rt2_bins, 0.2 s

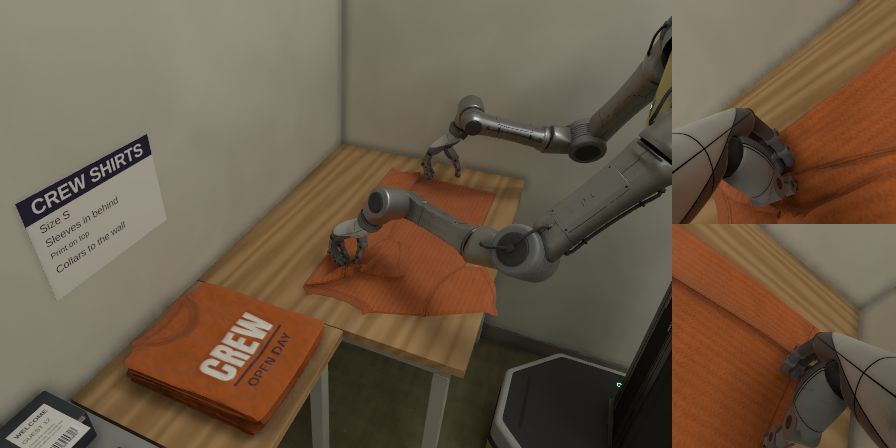R 612 -302 50, -25 0 -97, 97 1 -25, 75, tips 11 5 134, 25 96 135, 7 97 135, -11 97 132. L 721 203 21, -5 0 -100, -100 0 5, 12, tips 16 -36 134, 25 -64 135, 7 -65 135, -11 -65 131. Base. Camera 298 1171 854, 36 -74 -56, -90 -43 0

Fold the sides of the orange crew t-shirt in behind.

0 128 128 128 128 128 128 72 128 128 128 128 128 128 128 128 128 128 128 128 134 128 127 128 128 128 223 128 128 128 128 128 128 128 128 128 128 128 128 128 128 128
